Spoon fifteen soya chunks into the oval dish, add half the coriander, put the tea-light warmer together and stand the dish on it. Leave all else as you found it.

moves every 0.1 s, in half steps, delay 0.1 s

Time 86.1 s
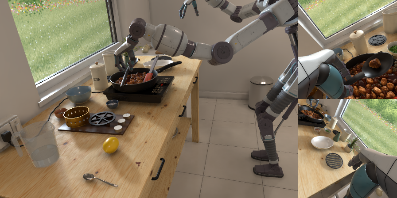C525 R582561780500600500404500471119t521486652i530630654m506630655e695573806 L460598569507600505597495476013t522461653i530428655m506428654e584588553

L517478495469482505500
L517476495466480505500
L516476493465480504500
L516476493465478504500
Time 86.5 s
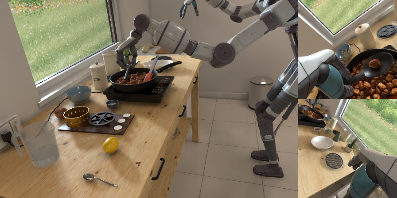C525 R583561781500600500404500471119t521486652i530630654m506630655e695573806 L463594566504599484599495491013t522461653i530428655m506428654e586589551

L517478495466478505500
L517480495466478505500
L516478493463480505500
L514478495463480505500
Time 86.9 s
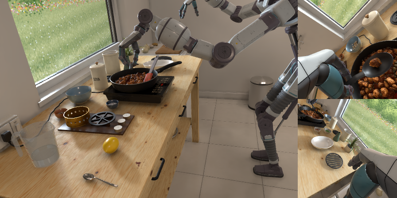C525 R583561781500600500404500471119t521486652i530630654m506630655e695573806 L466589564504592461600498508013t522461653i530428655m506428654e585588551

L514480495465478504500
L513480493465478504500
L514478492465478504500
L514480492465478504500
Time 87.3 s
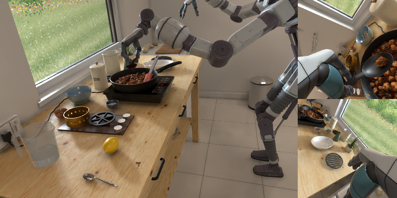C525 R583561781500600500404500471119t521486652i530630654m506630655e695573806 L470584561509579440597506523013t522461653i530428655m506428654e584586553

L514480492465478504500e489482508
L514480492463478505500
L513482490465480504500
L511488492467480504500
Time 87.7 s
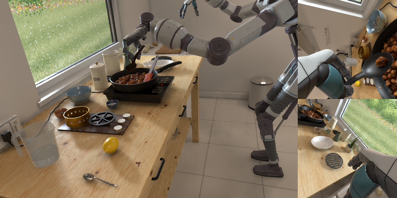C525 R583561781500600500404500471119t521486652i530630654m506630655e695573806 L473579559517562424592517535013t522461653i530428655m506428654e581583554

L510500493470482504500
L507530496480488503500
L504552496
L504560496496498499500
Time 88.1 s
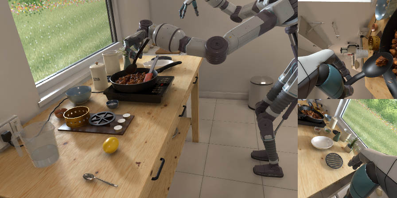C525 R583561781500600500404500471119t521486652i530630654m506630655e695573806 L475582557524549416588526541013t522461653i530428655m506428654e581585557

L503554494496498499500
L503552497496498501500
L504550499497496503500
L504542507501498504500
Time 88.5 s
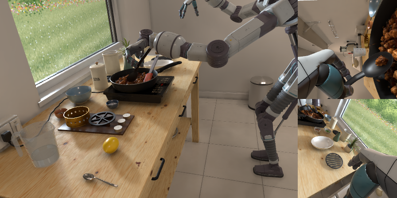C525 R583561780500600500404500471119t521486652i530630654m506630655e695573806 L476593556525547415587527541013t522461653i530428655m506428654e583590558

L501532516506498506500
L500524528507498507500e498506516
L497514537507498507500
L494504542506500506500
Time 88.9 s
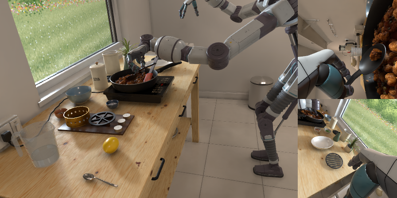C525 R583561780500600500404500471119t521486652i530630654m506630655e695573806 L476600560525551418585530544013t522461653i530428655m506428654e583591561

L494504545504500501500
L492502547503500500500t502483495
L491502545503498500500
L491502548503498500500
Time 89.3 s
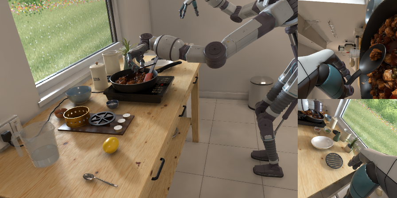C525 R583561781500600500404500471119t521486652i530630654m506630655e695573806 L475600570524554419584530545013t523461653i530428655m506428654e581591569

L491502548503498500500
L492502547503500500500
L491500545504500501500
L492500544504500501500
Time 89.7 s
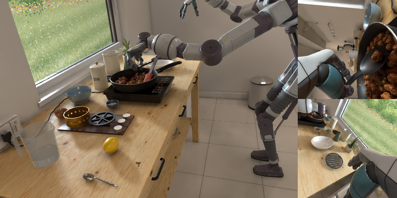C525 R583561781500600500404500471119t521486652i530630654m506630655e695573806 L473601580525556421584529547013t522461653i530428655m506428654e579590578

L494502540506498500500
L497508520513496502500
L500508503520494503500
L503510489523494503500
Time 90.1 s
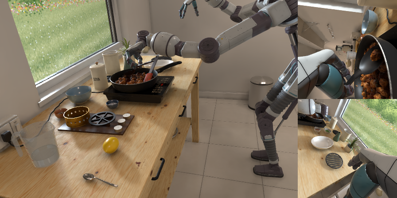C525 R583561781500600500404500471119t521486652i530630654m506630655e695573806 L472602586526561426582526551013t522461653i530428655m506428654e578589583

L504510487524492505500
L504512487524492505500
L506512489523492503500
L506510489524494502500
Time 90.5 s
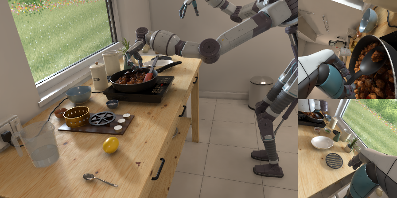C525 R583561780500600500404500471119t521486652i530630654m506630655e695573806 L473605584528574439579519559013t522461653i530428655m506428654e578590581

L504508490525494503500e503500486
L503506492525494503500e502500487
L503506492527494502500
L504510493528494500500
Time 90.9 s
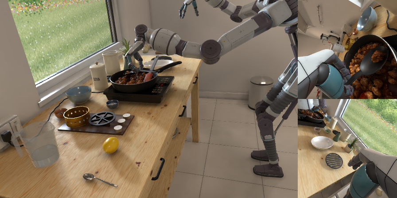C525 R583560780500600500404500471119t521486652i530630654m506630655e695573806 L474607583529584454576509565013t522461653i530428655m506428654e579591578

L503506494528494503500
L503506492528494503500
L504504490528494503500
L504492485527494505500
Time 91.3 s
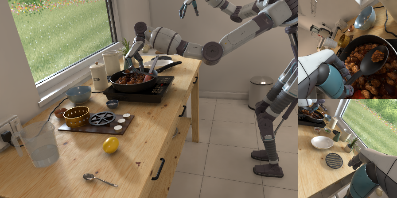C525 R583561781500600500404500471119t521486652i530630654m506630655e695573806 L474609582529592474573496569013t522461653i530428655m506428654e581593576

L506482480525496509500
L509476475522498512500
L509472472521498513500
L509470469521500516500
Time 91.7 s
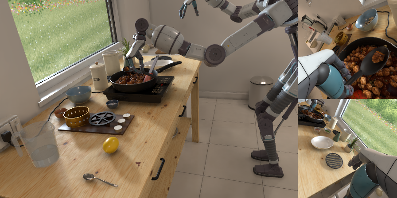C525 R583561781500600500404500471119t521486652i530630654m506630655e695573806 L475606579523597491572489569013t522461653i530428655m506428654e583596571

L509470469518500519500
L510472470515500519500t501483495i499514495m500502500
L509476475511500514500
L506486486506500509500
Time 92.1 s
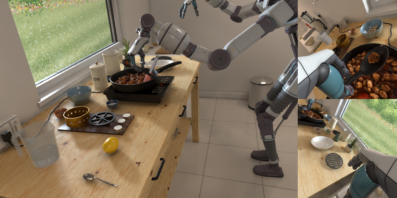C525 R583561780500600500404500471119t521486652i530630654m506630655e695573806 L477600573511599503573490568013t521461653i530429655m506427654e588601565

L501496496503500503500
hold
L499500501
hold
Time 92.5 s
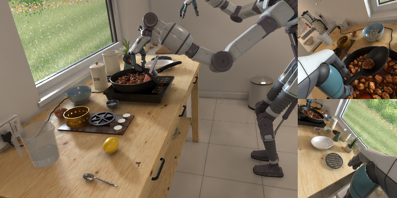C525 R583561781500600500404500471119t521486652i530630654m506630655e695573806 L477599572508600505573490567013t520461653i530429655m506427655e588602565

hold
hold
Lt504484495i499513495m500504498
hold
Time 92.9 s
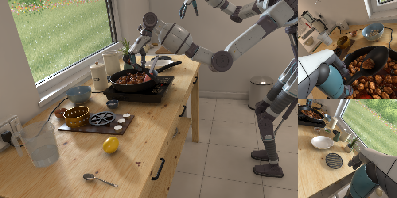C525 R583561780500600500404500471119t521486652i530630654m506630655e695573806 L477599572508599505573490567013t520461653i530429655m506427655e588601565

hold
hold
hold
hold
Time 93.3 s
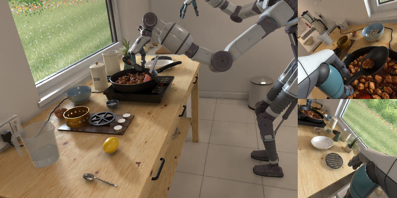C525 R583561781500600500404500471119t521486652i530630654m506630655e695573806 L477599572509599505573490567013t521461653i530429655m505428654e588601565

hold
hold
hold
hold
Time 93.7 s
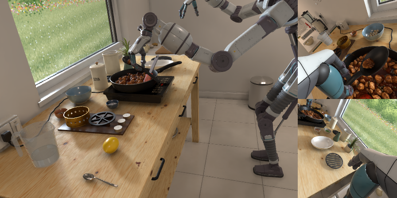C525 R583561781500600500404500471119t521486652i530630654m506630655e695573806 L477599572509599505573490567013t521461653i530429655m505428654e588601565

hold
hold
hold
hold
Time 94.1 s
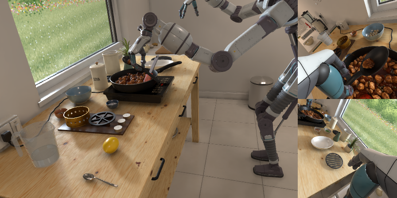C525 R583561781500600500404500471119t521486652i530630654m506630655e695573806 L477599572508599505573490567013t521461653i530429655m505428654e588601565

hold
hold
L501504499500500503500
L501508499501500507500
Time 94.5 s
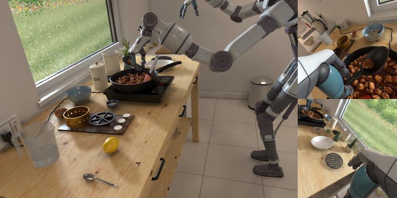C525 R583561781500600500404500471119t521486652i530630654m506630655e695573806 L477599572508600505573490567013t521461653i530429655m505428654e588602564

L503512500503500509500
L501510501503500509500
L500510500503500509500
L501510499503498509500
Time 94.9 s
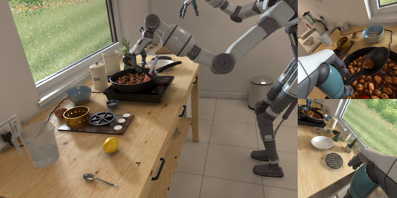C525 R583561780500600500404500471119t521486652i530630654m506630655e695573806 L477601572503600507574494567013t522462653i530429655m505428654e591606563

L503510500503498509500m501502500
L503512500501500507500
L500512500501500507500
L500512500503500509500e514514489
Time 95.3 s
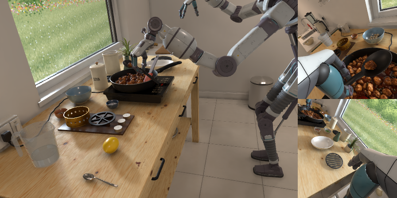C525 R583561781500600500404500471119t521486652i530630654m506630655e695573806 L477603572497600508574497568013t522461653i530429655m506427655e594610563

L503512500504500507500
L501508499503500506500
L500494500500500500500
L499480501499500493500
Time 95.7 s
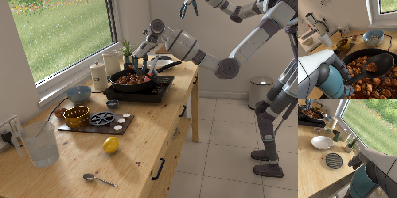C525 R583561780500600500404500471119t521486652i530630654m506630655e695573806 L477605572493599510574499568013t521461653i530429655m506428655e596611561

L496464501497500486500
L496460501495502483500
L497460500495502483500
L497464500496500484500
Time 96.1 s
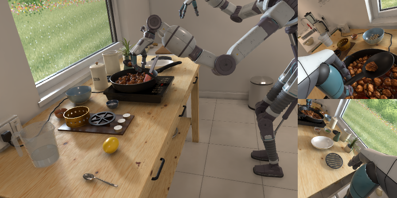C525 R583561781500600500404500471119t521486652i530630654m506630655e695573806 L477598572502600507574494567013t521461653i530429655m506427655e589603563

L497476500
L500492500499500496500
hold
hold
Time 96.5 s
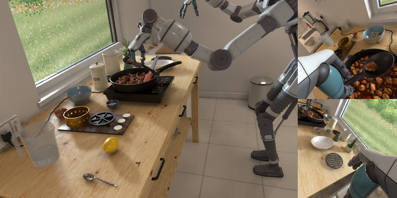C525 R583561781500600500404500471119t521486652i530630654m506630655e695573806 L477595572509599505573490568013t521461653i530429655m506427655e587599564

hold
hold
hold
hold
